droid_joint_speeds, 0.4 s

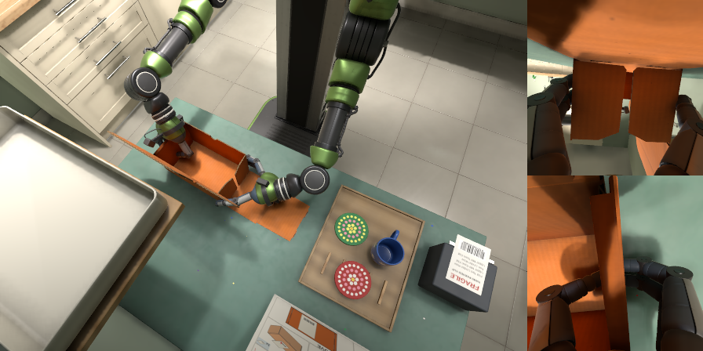R joints -2 7 80 39 -72 82, 565 -146 22, 27 -4 -96, -6 -100 3, 7, tips 0 -12 127, 12 12 129, -12 12 129. L joints 8 13 51 90 -55 145, 550 64 44, -3 -94 -34, 100 -4 0, 126, tips 0 91 135, 12 -59 148, -12 -59 147. Torso joints 718. Base. Camera 765 316 753, -33 -23 -91, -48 88 -5

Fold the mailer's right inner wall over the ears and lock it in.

[0.00, -0.01, 0.06, -0.01, -0.03, 0.04, 0.95, 0.000, 0.000, 0.000, 0.000, 0.004, 0.001, 0.000, 0.004, 0.001, 0.00, 0.00, 0.00, 0.00, 0.00, 0.00, 0.08, 0.000, -0.030, 0.014, 0.000, 0.016, 0.001, 0.000, 0.017, 0.000, 0.000, 0.000, 0.000, 0.000]
